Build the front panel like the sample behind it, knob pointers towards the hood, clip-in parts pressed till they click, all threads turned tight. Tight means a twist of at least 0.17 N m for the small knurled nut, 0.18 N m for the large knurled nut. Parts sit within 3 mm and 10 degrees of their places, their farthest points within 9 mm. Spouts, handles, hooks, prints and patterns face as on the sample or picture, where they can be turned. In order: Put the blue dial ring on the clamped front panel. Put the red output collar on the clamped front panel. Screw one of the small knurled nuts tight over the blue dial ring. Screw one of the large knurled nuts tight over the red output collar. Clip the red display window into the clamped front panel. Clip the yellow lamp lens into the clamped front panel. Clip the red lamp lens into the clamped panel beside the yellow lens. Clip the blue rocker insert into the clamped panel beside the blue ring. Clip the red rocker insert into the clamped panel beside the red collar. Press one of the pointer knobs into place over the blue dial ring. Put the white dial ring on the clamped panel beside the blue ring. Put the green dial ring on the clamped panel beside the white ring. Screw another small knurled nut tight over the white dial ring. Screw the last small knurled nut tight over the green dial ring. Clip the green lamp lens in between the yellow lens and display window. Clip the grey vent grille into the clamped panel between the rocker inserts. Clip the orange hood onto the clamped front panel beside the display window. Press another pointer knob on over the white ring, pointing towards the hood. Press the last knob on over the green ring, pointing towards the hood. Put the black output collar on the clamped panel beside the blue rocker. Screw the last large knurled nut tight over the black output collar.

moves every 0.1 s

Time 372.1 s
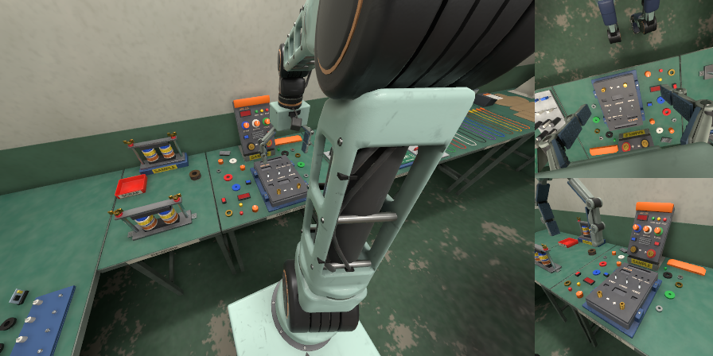C546 R512597371500600501407500463138e517503286

hold
R496499502
R490498505
R480506510
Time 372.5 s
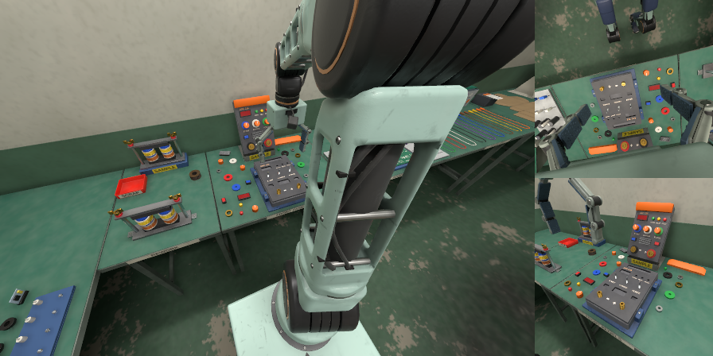C546 R509596372500600501407501463138e516503287

R469520516500501500460
R463530520500501500460
R462534520500501500460
R464535519500501501460
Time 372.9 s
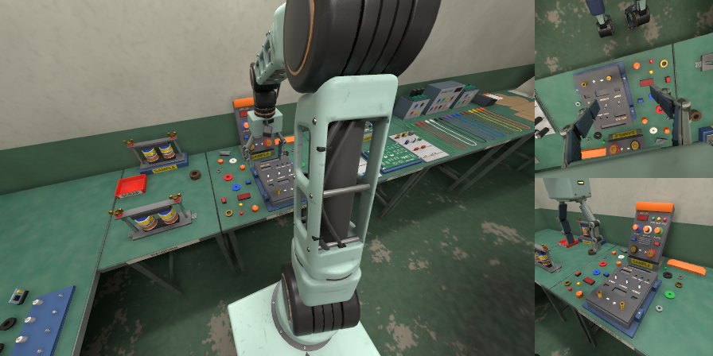C546 R493609381500600500406500465100e513506300

R464537518500501501460
R464538518501501500463
R464539518
R466539518
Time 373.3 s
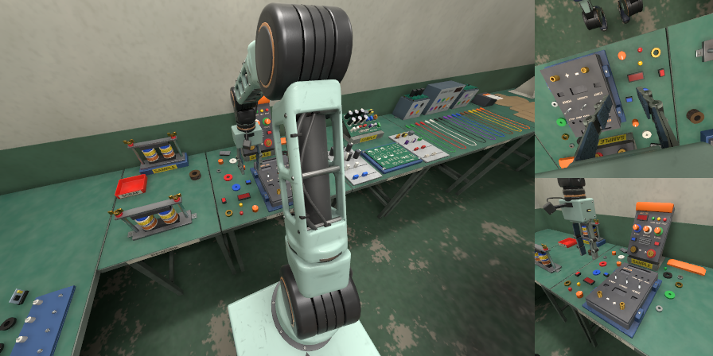C546 R477626389501600500406501466056e506514315

R467540518500501501500
R468541517
R469542517
R472540515501501500500
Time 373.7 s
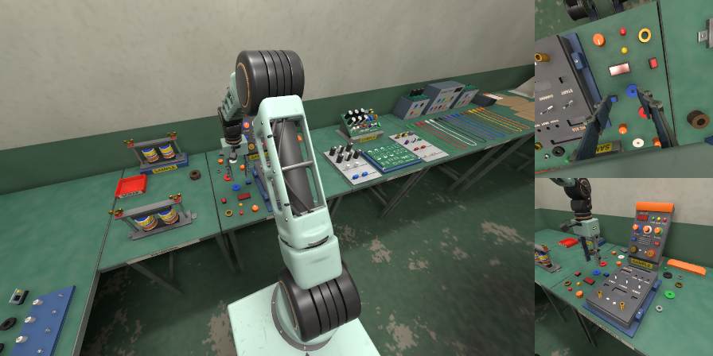C546 R463644396500600499406500467056e497526329

R478537512
R486529508
R494519504
R499509501
